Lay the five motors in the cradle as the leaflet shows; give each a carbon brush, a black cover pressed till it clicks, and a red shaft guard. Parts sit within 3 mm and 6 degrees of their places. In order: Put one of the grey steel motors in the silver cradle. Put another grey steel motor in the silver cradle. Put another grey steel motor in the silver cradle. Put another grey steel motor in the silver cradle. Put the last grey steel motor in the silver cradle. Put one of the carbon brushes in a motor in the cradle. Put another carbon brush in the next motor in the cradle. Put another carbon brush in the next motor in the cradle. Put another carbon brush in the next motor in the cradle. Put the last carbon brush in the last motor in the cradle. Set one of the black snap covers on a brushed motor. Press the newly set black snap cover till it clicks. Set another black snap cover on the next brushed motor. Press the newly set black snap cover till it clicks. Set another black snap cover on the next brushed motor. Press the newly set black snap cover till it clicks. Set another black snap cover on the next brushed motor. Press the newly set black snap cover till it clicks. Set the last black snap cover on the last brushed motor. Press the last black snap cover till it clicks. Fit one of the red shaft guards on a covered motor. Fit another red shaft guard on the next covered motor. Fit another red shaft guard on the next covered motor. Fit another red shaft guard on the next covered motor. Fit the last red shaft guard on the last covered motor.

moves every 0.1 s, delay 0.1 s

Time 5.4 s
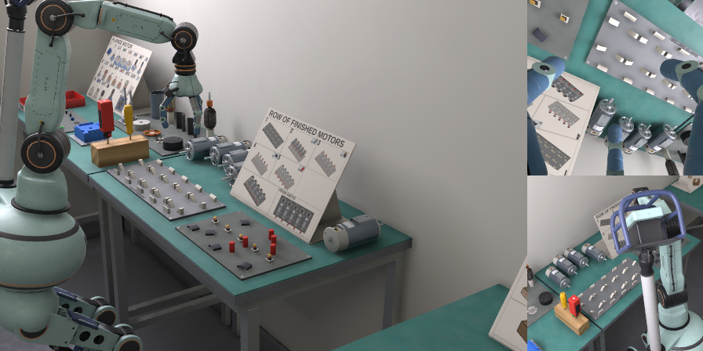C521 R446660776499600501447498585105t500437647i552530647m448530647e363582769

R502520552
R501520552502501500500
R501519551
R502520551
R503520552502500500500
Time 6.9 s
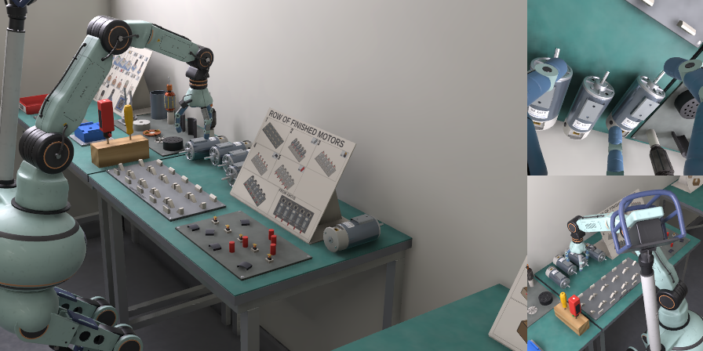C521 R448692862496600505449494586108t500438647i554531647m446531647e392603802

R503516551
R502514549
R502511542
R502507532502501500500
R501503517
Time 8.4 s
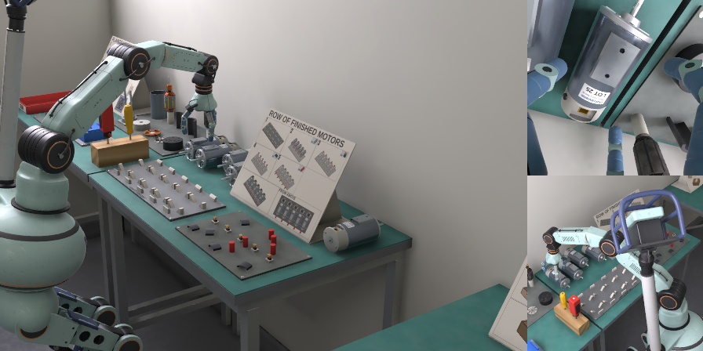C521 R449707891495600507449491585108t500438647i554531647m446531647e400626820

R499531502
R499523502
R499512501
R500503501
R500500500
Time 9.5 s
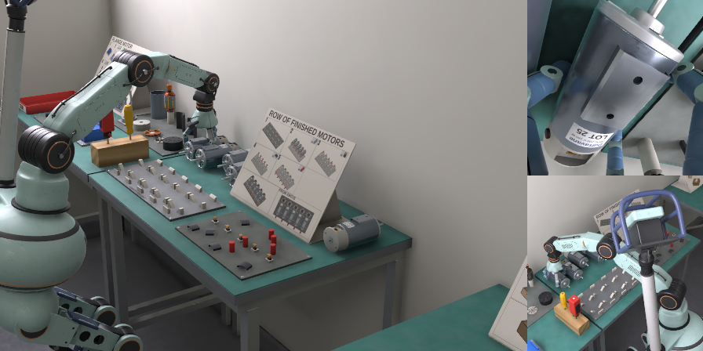C521 R449719891495600508449491585090t500444647i545526647m455526647e401629822

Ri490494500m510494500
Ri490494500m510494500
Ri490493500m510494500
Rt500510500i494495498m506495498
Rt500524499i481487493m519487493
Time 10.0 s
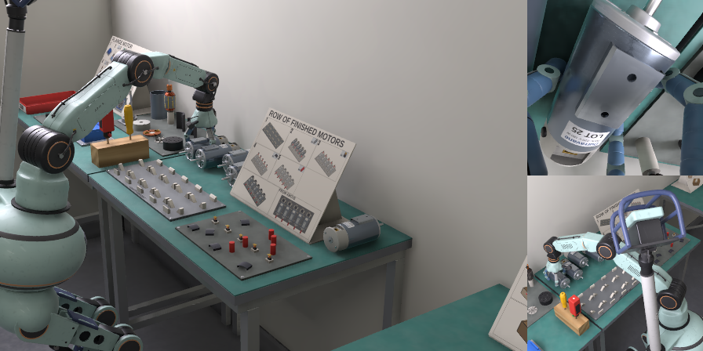C521 R449719892495600508448491585077t500440647i534521647m467521647e401629822

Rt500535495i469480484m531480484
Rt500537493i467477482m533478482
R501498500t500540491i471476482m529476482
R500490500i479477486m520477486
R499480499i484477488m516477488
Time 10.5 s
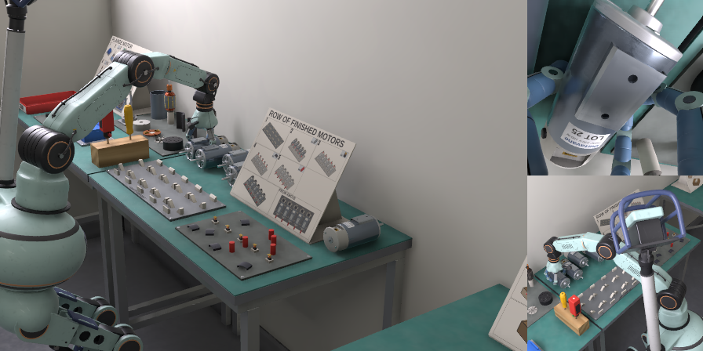C521 R449719892495600507449491585055t500443646i512522641m488522641e401629822

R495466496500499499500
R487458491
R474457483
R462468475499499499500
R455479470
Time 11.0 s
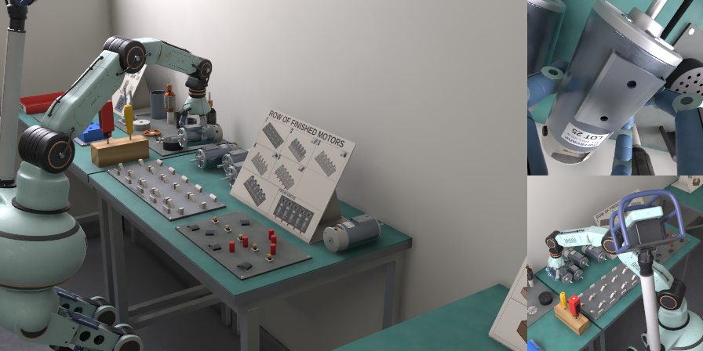C521 R439703885496600508447491585055t500443646i511522641m488522641e393612813

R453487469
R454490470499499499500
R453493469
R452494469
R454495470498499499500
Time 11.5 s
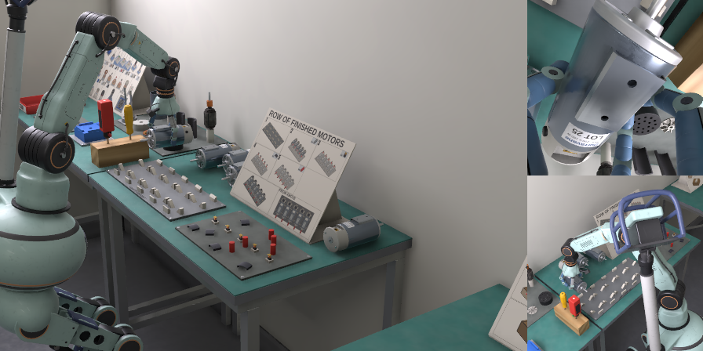C521 R413701868497600508447491584055t500443646i512522641m488522641e378594798

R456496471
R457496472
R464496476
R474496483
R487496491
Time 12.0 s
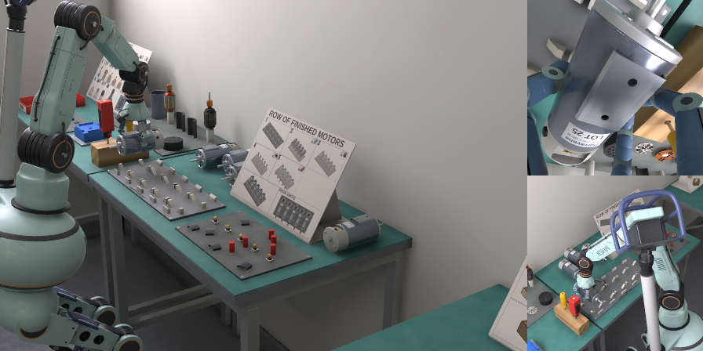C521 R393702855497600508446492584055t500443646i512522641m488522641e369586786

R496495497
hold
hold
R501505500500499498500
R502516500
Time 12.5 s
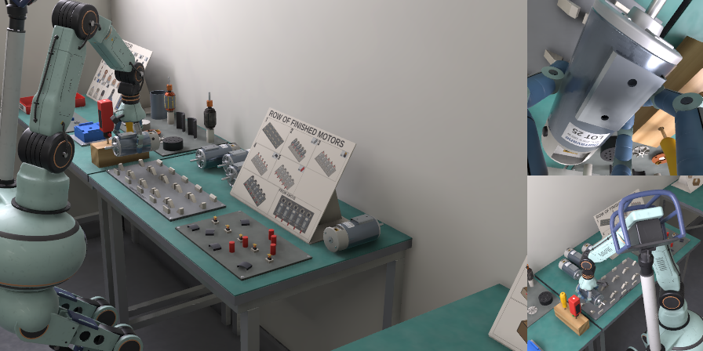C521 R392703854498600508445492583055t500444646i512522641m488522641e369586786

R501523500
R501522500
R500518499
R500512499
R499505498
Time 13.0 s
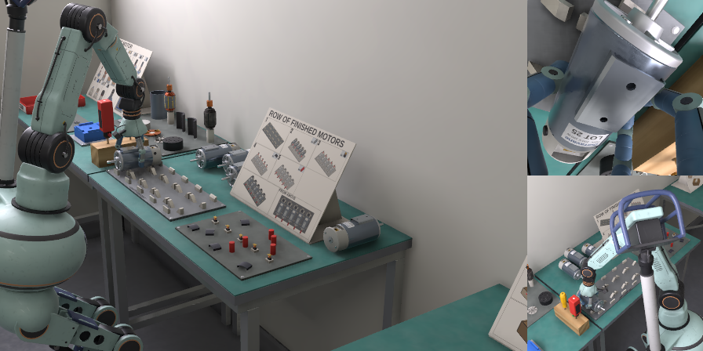C521 R393716855498600508445492583054t500444646i510522641m489522641e373590793

R499500498
R500496499500500499500
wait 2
R500499500t500530495i488484491m512484491
R500498499t500510500i496494498m504494498
R500496499t500499500i501500500m499500500
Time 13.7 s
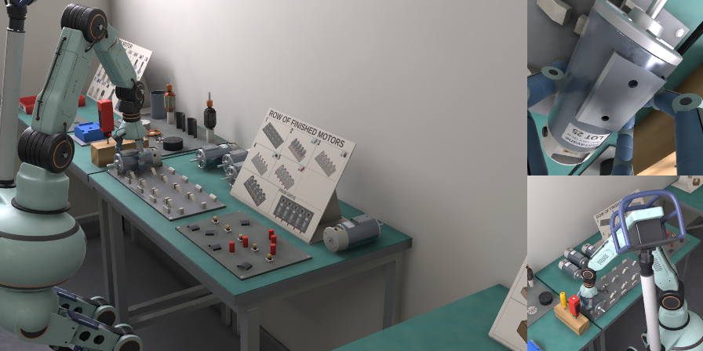C521 R392717854498600509445492583054t500444646i510523641m490522641e373590794

R500494499t500496500i503501500m497501500
R500493499t500495500i505501500m495501500
R500492499t500485499i531514503m469514503
R500483499t500483500i546514503m454515503
R502473500t500490500i541511502m459511502
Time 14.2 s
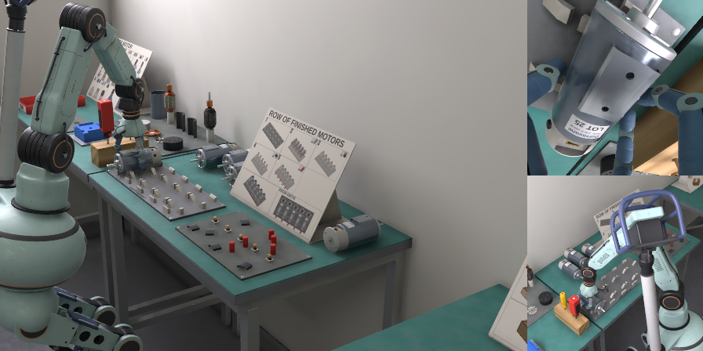C521 R392713854499600508445493583082t500432646i526530644m475530644e371589790

R517472505t500502501i520500501m480500501
R533477510499501500500t500509501i504495501m496495501
R545484514498501500500t500510500i498495501
R549489515t500509500m502497501
R550491515498500499500
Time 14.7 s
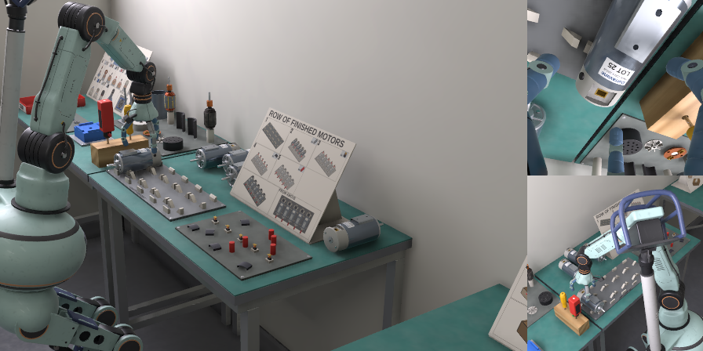C521 R408701859499600507445494584112t500434647i554532647m446532646e375590792

R551493515498501499500
R551495515
R551496515499501499500
R550497515
R550498516499500499500
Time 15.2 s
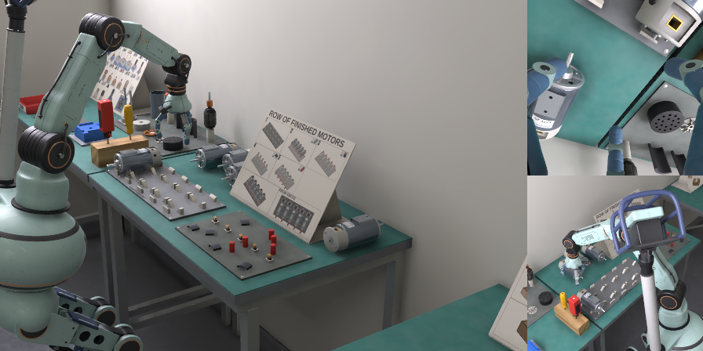C521 R435698867499600504447496584108t500438647i554532647m447531647e388602803

R551499515499500499500
R550501515499501499500
R549503515499501499500
R546505514499501499500
R537507512499500499500
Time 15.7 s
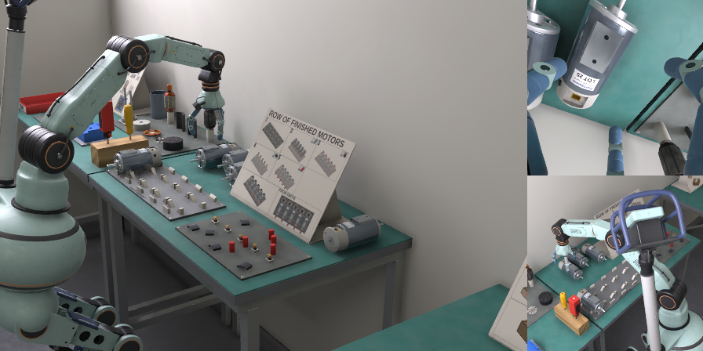C521 R462698875499600501447499585108t500438647i554532647m447531647e404624814

R527509508
R514506505
hold
hold
R500500500
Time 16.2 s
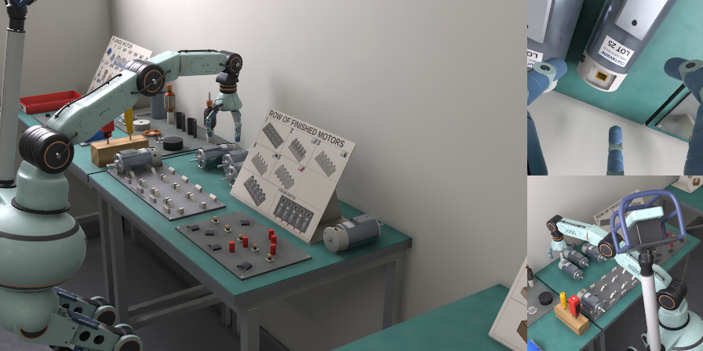C521 R472701878500600500447500585108t500438647i554532647m447531647e409636818

R501498500
R500490500
R499482499
R493480495
R487486491501500501500
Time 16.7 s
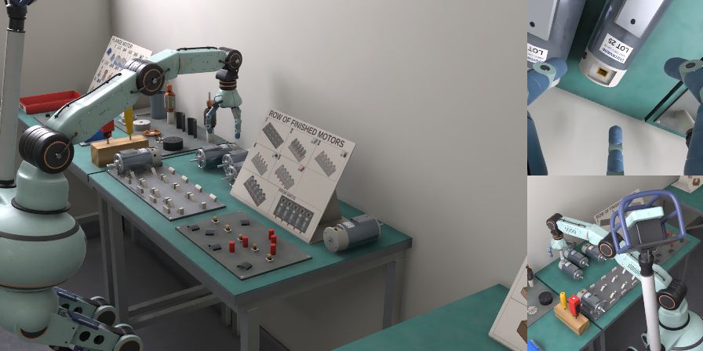C521 R472696878500600500447500585108t500438647i554532647m447531647e408632817

R482501487502499501500
R480515484503499502500
R482518485
R486513489501500501500
R492507495
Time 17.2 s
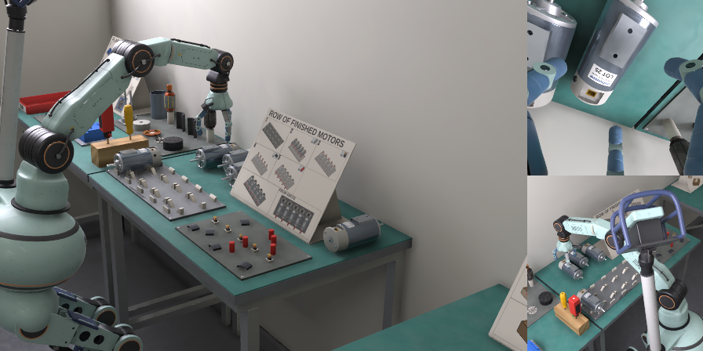C521 R462699871498600504447496584108t500438647i554532647m447531647e402616809

hold
hold
hold
R500509501i497498500m502498500
R501518503498500499500
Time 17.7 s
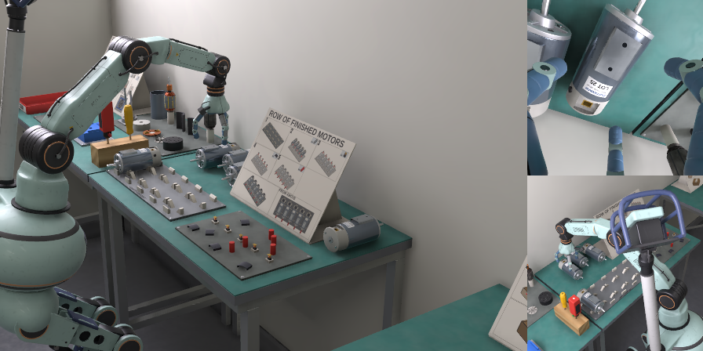C521 R461701870497600504446495584108t500438647i554532647m447531647e402616809

R501524503497500498500t500501500
R501525503497500498500t500499500
R500522501t500507500i490494500m510494500
R500516501t500502500i500499500m501500500
R500509500t500508500i492495500m509495500
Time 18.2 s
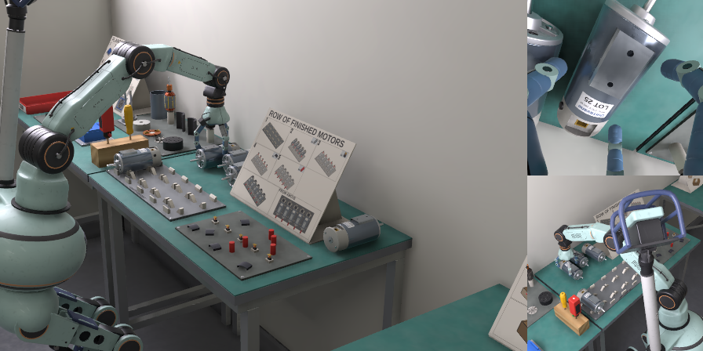C521 R461713871500600500446500584096t500441647i547528647m452527647e404622813

Rt500499500i505503500m495503500
Rm496502500
Rt500497500i506503500m494503500
Rt500506500i494497500m505497500
Rt500503500i498499500m501499500
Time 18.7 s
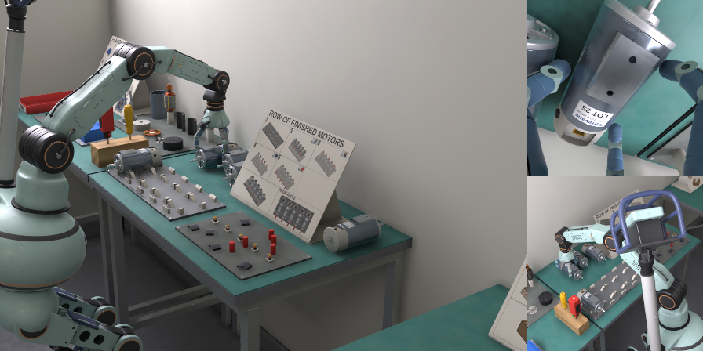C521 R461714871500600500446500584101t500442647i551529647m449529647e404622813

Rt500507500i492495500m507496500
Rt500499500i496497500m504498500
Rt500498500
Ri496497500m498501500
Ri496497500
Rt500503500i498498500m502498500
Rt500509499i491494499m511493499
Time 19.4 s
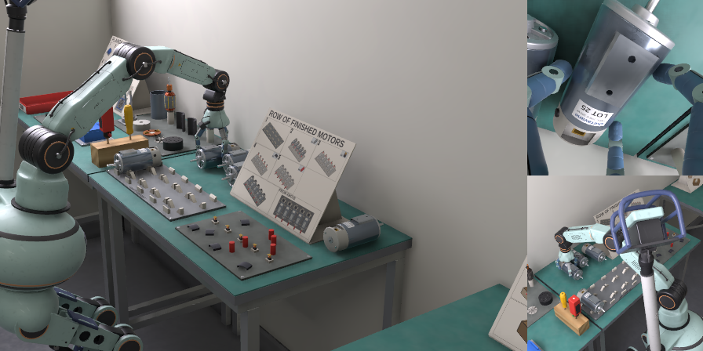C521 R461714871500600500446500584091t500443647i543526647m453527647e404622813

Rt500514499i485490498m518489498
R500500500499500499500t500515499i483489497m518489497
R498501503495500497500t500518498i484488496m517488496
R497503505490500494500t500519498i486488496m514488496
R495504507487500492500i491489498m508490498
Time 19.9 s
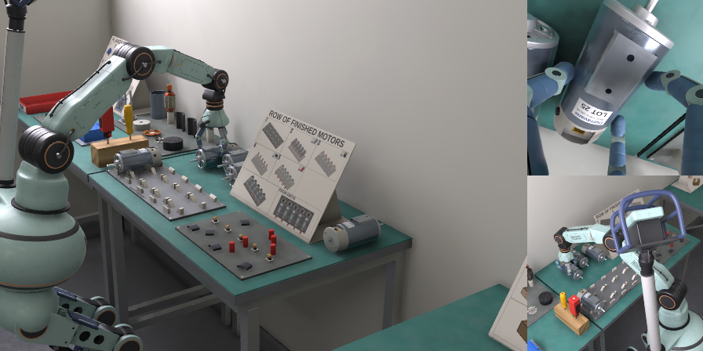C521 R461714871503600495446505584071t500447647i531523645m469523645e402623816

R494505508485500491500t500515498i498491499m501491499
R495505508485500490500t500512499i504492500m496493500
R496505508486500491500t500510500i507493501m493494501
R497505506489500493500t500508500i508494501m491495501
R498504503492500495500t500507500i507495501m492496501
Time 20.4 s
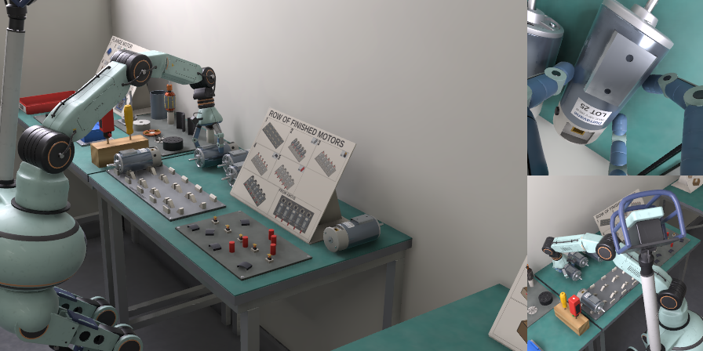C521 R459715875518594471449535579072t500446647i531524646m469523646e398633826

R499503501496500497500
Rt500511499i499493499m502494499
R500502499t500516499i493490498m509490498
Rt500520497i488487496m513488496
Rt500515499i491491498m510491498
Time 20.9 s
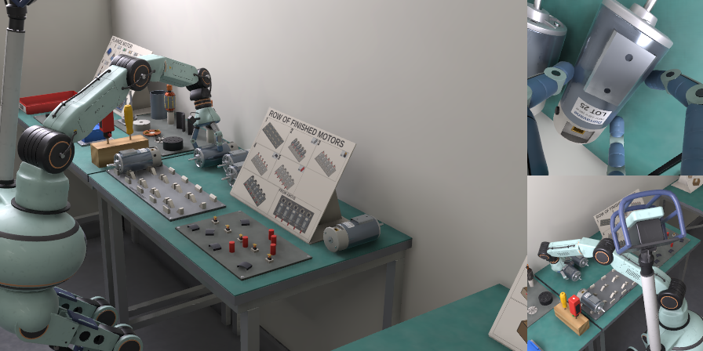C521 R459715876522592466451540577075t500446647i534523646m465523646e398634827

Rt500505500i498497500m502497500
Rt500498500i503501500m495501500
Rt500496500i506502500m493502500
Rt500495500i507503500m492503500
Rt500486500i522509500m479509500
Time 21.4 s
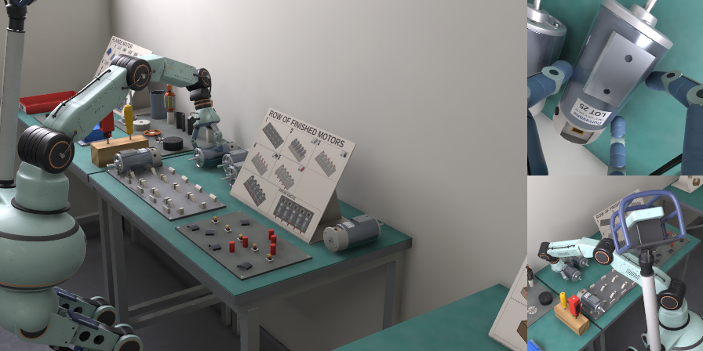C521 R459716875522591466451540577081t500443647i536525646m463525646e398634827

Rt500489500i522508500m481507501
Rt500496500i515505500m487505500
Rt500505500i504501500m496501500
hold
Rt500503500i499499500
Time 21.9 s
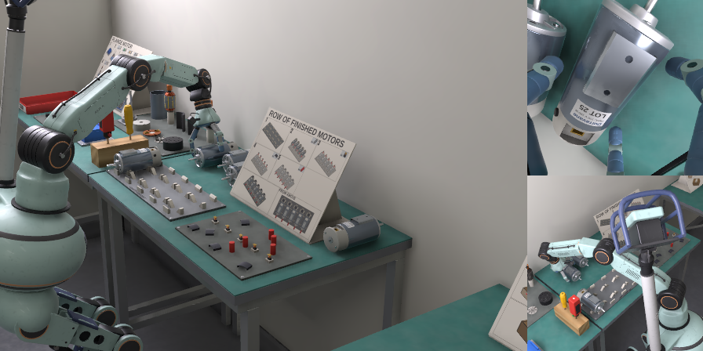C521 R459716875522591466451540577110t500437647i554532646m446532646e398634827

R500501499503500502500
R501503497506500504500
R501503496508500505500
R501504496508500505500
R501507497506500504500
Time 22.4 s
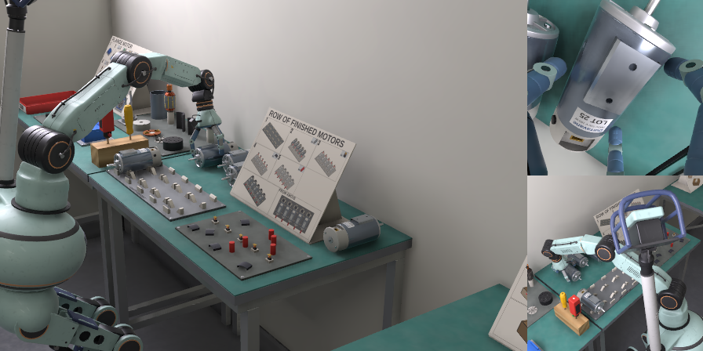C521 R459717874516596476449529581109t500438647i554531646m446532646e399629823

R502510497503500502500
R501507498
hold
R500500500
hold
Rt500505500i494497500m505497500
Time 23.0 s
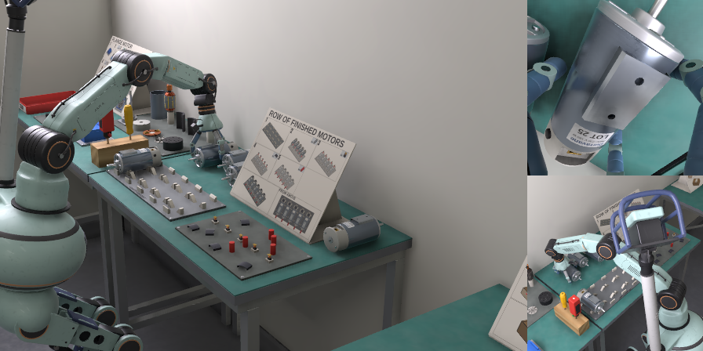C521 R459720873514597478448526581109t500438647i554531646m446532646e400629822

Rt500511500i489494500m511493500
Ri489493500
Rt500508500i489493500m511494500
R500500501t500494500i489494500m511494500
Ri490493500m510494500
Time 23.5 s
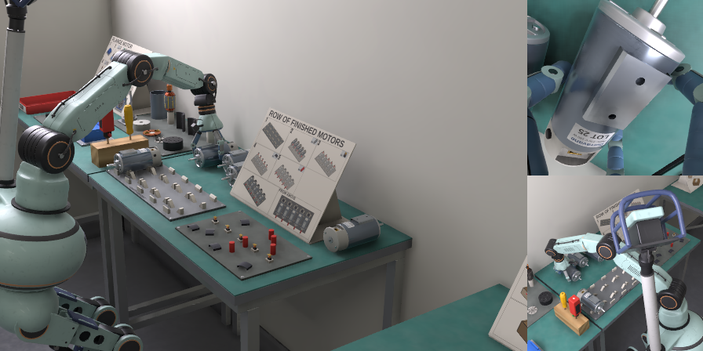C521 R459720873514597478448526581086t500444647i541525646m459525647e400629822

Ri490493500m510493500
Ri490493500m510493500
Rt500510500i494495499m506495499
Rt500525498i480486493m520486493
Rt500537494i468479484m532479484
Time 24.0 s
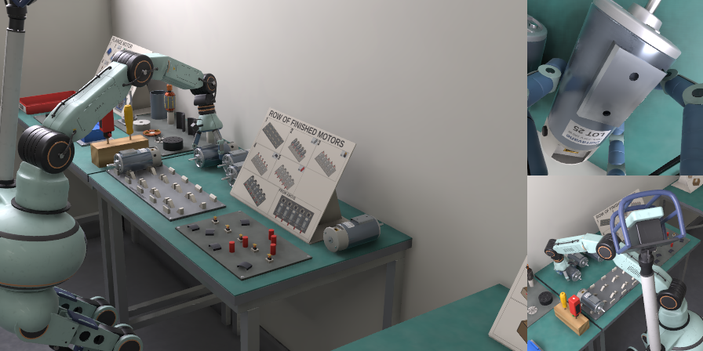C521 R459720874514597478448526581074t500443647i532522647m469522647e400630823

Rt500538492i466476480m534476480
R500498499t500539491i471475481m529475481
R500490500i479475485m521476485
R499480500i483476487m517476487
R495466497502500501500
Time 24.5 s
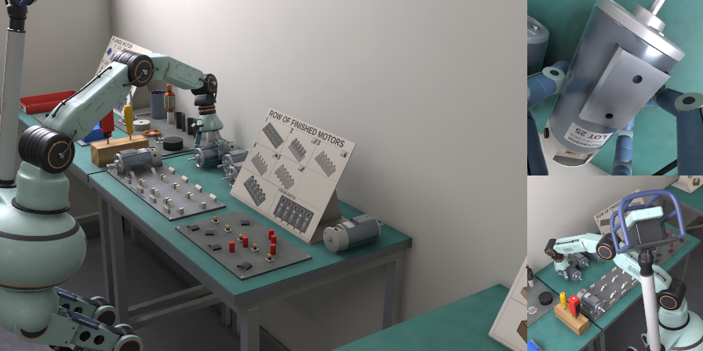C521 R459719873514597478448526581056t500445646i513523642m487523642e400629822

R488453492504500501500
R476457482505500502500
R464469473506499503500
R457481469506499504500
R456485468507500504500
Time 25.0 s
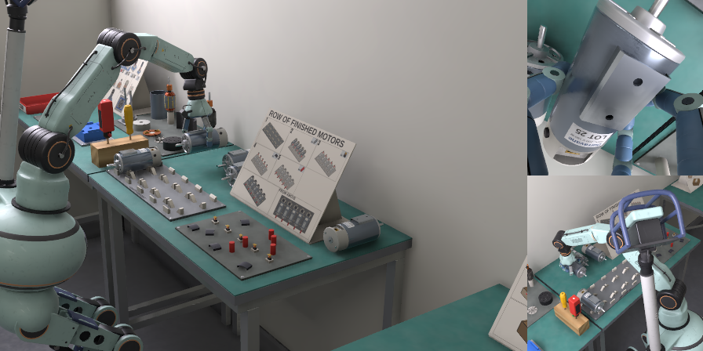C521 R445703863509599489446514583056t500445646i512523642m487523642e390606807

R456490467507500504500
R457492467506500504500
R456493468506500504500
R456493468506500504500
R458494469506500504500
